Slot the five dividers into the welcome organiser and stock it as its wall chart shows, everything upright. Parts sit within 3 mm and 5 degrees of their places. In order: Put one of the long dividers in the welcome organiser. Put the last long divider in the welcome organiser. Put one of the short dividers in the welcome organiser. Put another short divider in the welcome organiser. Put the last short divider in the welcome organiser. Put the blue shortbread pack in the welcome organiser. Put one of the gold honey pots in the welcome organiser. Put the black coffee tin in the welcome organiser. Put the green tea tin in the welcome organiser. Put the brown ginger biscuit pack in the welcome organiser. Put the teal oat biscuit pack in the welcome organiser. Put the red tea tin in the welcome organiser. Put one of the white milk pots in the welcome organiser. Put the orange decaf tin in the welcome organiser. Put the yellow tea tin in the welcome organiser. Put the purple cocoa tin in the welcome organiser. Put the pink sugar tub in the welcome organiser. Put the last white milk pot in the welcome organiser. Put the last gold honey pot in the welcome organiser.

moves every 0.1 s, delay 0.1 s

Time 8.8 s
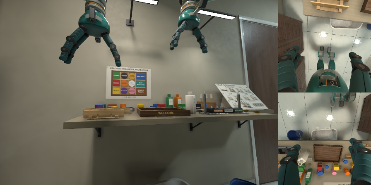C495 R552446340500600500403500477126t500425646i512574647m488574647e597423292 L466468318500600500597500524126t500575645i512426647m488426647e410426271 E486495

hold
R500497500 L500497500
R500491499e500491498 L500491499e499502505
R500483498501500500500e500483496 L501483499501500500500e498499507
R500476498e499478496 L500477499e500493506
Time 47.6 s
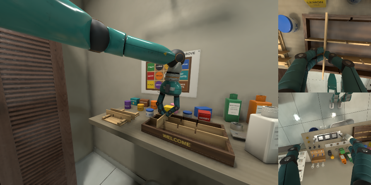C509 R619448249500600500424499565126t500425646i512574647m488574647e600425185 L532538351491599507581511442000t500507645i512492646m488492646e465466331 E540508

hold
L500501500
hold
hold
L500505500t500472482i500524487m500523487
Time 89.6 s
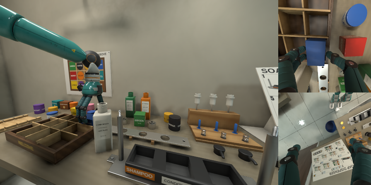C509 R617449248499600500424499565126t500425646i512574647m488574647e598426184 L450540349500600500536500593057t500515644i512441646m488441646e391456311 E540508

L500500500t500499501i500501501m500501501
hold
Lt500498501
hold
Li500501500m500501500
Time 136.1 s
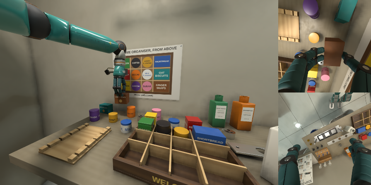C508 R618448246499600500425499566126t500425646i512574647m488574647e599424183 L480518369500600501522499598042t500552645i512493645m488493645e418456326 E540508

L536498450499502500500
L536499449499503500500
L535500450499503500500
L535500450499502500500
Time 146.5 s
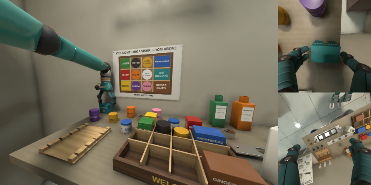C508 R618448246500600500425499566126t500425646i512574647m488574647e599424183 L448540398500600500409500542079t500548646i512452647m488452647e423468330 E540508

Li500505500m500505500
Li500505500m500505500
Li500505500m500505500
Lt500498500i500505500m500505500
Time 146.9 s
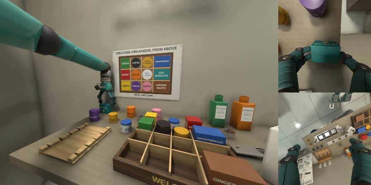C508 R618448246500600500425499566126t500425646i512574647m488574647e599424183 L448540398500600500409500542073t500546646i512457647m488457647e423468330 E540508

Lt500497500i500505500m500505500
Lt500501500i500505500m500505500
Lt500497500i500503500m500503500
Lt500488499i500508499m500508499
Lt500479497i500512498m500512498
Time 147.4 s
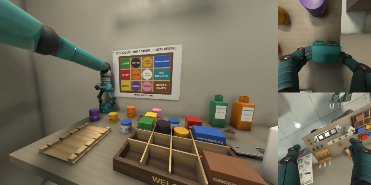C508 R618448246500600500425499566126t500425646i512574647m488574647e599424183 L448540398500600500409500542068t500545646i512461647m488461647e423468330 E540508

L500499500t500478497i500514498m500514498
L500496500t500478496i500517497m500517497
L501490499500501500500t500478497
L504484496500504500500
L512481489500510500500
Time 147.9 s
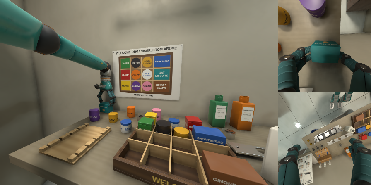C508 R618448246500600500425499566126t500425646i512574647m488574647e599424183 L448538398499600500410500543066t500544645i512461646m488461647e422466329 E540508

L522479479500518500500e489481494
L531479470500527500500e488479492
L539479462499534500500
L544478457499539500500
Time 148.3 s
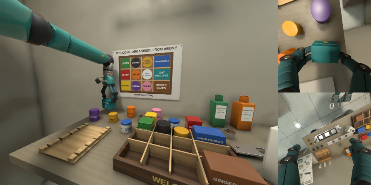C508 R618448246499600500425499566126t500425646i512574647m488574647e599424183 L457530390499600501423499564066t500543645i512461646m488461647e418460327 E540508

L545479456499540500500
L545481456499540500500
L546485456499540500500
L546490455499540500500
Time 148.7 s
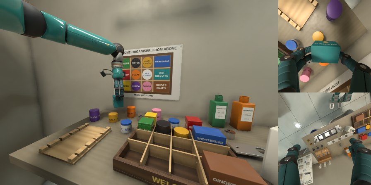C508 R618448246499600500425499566126t500425646i512574647m488574647e599424183 L478520369499600501479499598066t500543645i512461646m488461646e418455326 E540508

L546494456499541499500
L546498456499541500500e523496506
L546500455499540500500
L546500455499540500500
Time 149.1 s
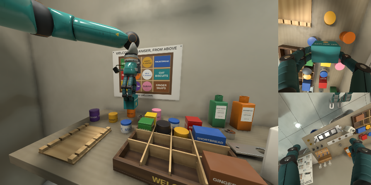C508 R618448246500600500425500566126t500425646i512574647m488574647e599424183 L497518349499600501538499592066t500543645i512461646m488461646e428454328 E540508

L546500456499540500500
L546500456499540500500
L546500455499540499500
L546500456499540499500e545501500
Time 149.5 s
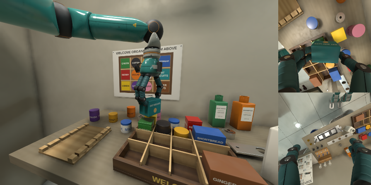C508 R618448246500600500425500566126t500425646i512574647m488574647e599424183 L517518330499600501584500555066t500543645i512461646m488461646e445455331 E540508

L546500456500540500500e549500496
L545500457500540500500e550501493
L544501458499538499500
L538508464499533499500
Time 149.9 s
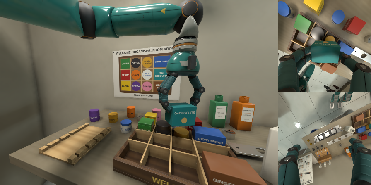C508 R618448246500600500425499566126t500425646i512574647m488574647e599424183 L536519311500600501600500498066t500543645i512461646m488461646e466456328 E540508

L529516472500526499500
L518521482500517500500
L509520491500508500500
L503514497500503500500
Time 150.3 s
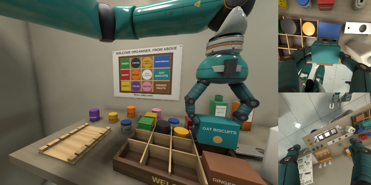C508 R618448246500600500425499566126t500425646i512574647m488574647e599424183 L547525300500600500594500465066t500543645i512461646m488461646e477461325 E540508

hold
L500501500500500499500
hold
hold
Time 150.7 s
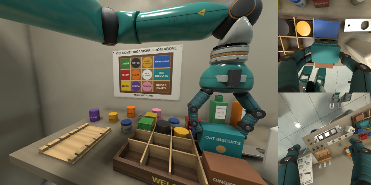C508 R618448246500600500425499566126t500425646i512574647m488574647e599424183 L548528300500600500593500464065t500543645i512461646m488461646e477462325 E540508

L500503501
L500509501
L500517500
L499521500
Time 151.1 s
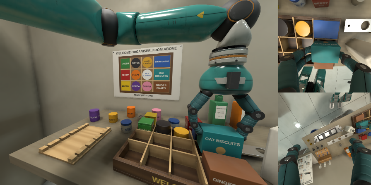C508 R618448246500600500425499566126t500425646i512574647m488574647e599424183 L548531300501600500593500464065t500543645i512461646m488461646e477464325 E540508

L500519500500500499500
L500514500
L500509500
L500506499
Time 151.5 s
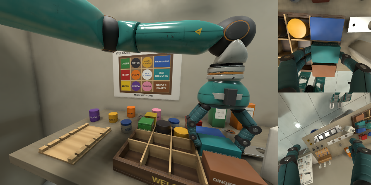C508 R618448246500600500425499566126t500425646i512574647m488574647e599424183 L548538300501600500593499464065t500543645i512461646m488461646e477467325 E540508

hold
L500502500
hold
hold
Lt500484498i500513498m500513498
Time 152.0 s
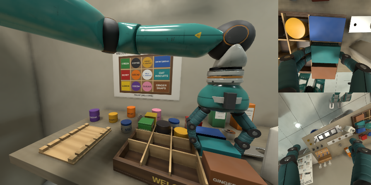C508 R618448246499600500425499566126t500425646i512574647m488574647e599424183 L548539300501600500593499464067t500544645i512460646m488460646e478468325 E540508

Lt500495500i500504500m500504500
Lt500501500i500499500m500499500
Lt500502500i500498500m500498500
Lt500503500i500497500m500497500
Lt500504500i500496500m500496500
Lt500504500i500494500m500494500
Lt500501500
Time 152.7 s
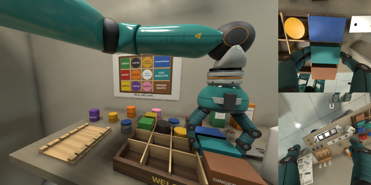C508 R618448246500600500425499566126t500425646i512574647m488574647e599424183 L548539300501600500593499464075t500548645i512457646m488457646e478468325 E540508

Li500497500m500497500
hold
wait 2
L500495500
L500488500
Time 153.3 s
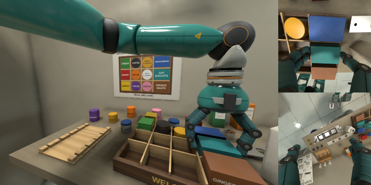C508 R618448246500600500425499566126t500425646i512574647m488574647e599424183 L548539300501600500593499464079t500549645i512453646m488453646e477468325 E540508

L501478501500501500500
L501472503500503500500
L502475509500509500500
L504483516500517500500
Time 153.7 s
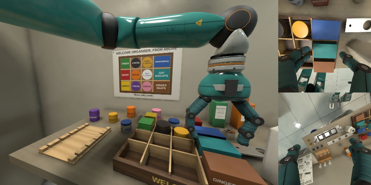C508 R618448246500600500425499566126t500425646i512574647m488574647e599424183 L548529301502600500592499461079t500549645i512453646m488453646e476463325 E540508

L506493526500528501500
L508498534500537501500
L510501540500543501500
L511502543500547500500
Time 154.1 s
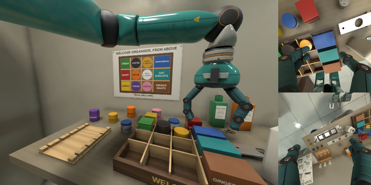C508 R618448246500600500425499566126t500425646i512574647m488574647e599424183 L551526313501600500566499425079t500549645i512453646m488453646e477464325 E540508

L510502543500548500500
L510502542500547500500
L509502537501541500500
L508502530501534500500
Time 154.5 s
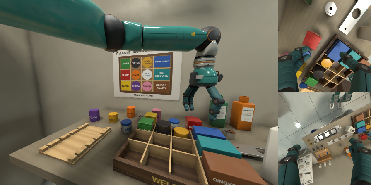C508 R618448246500600500425499566126t500425646i512574647m488574647e599424183 L556527331500600499504499400079t500549645i512453646m488453646e482468323 E540508

L505501521501524500500
L503501513501515500500
L502500506501507500500
L501500502500502500500
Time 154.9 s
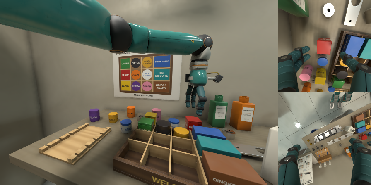C508 R618448246500600500425499566126t500425646i512574647m488574647e599424183 L557528339500600500474500403079t500549645i512453646m488453646e484468322 E540508

hold
hold
L499511500500499500500
L498521500500498500500
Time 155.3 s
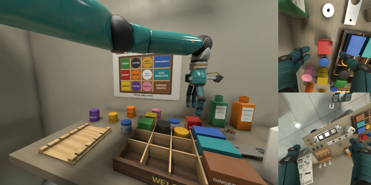C508 R618448246500600500425499566126t500425646i512574647m488574647e599424183 L558528339500600500472500404079t500549645i512453646m488453646e485469322 E540508

L498526499500498500500
L499523500
L500517500
L500511500
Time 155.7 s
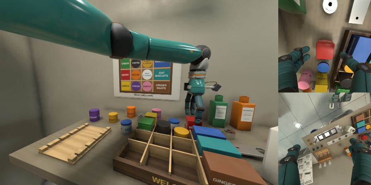C508 R618448246500600500425499566126t500425646i512574647m488574647e599424183 L557538339500600500474500403079t500549645i512453646m488453646e484474322 E540508

L501506500
L500504500
L500502500
hold
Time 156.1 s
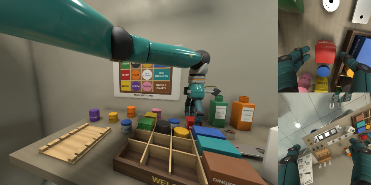C508 R618448246500600500425499566126t500425646i512574647m488574647e599424183 L557541339500600500474500403079t500549645i512453646m488453646e485475322 E540508

hold
Lt500495500i500505500m500504500
Lt500494500m500505500
Li500505500m500505500
Lt500495500i500505500m500505500
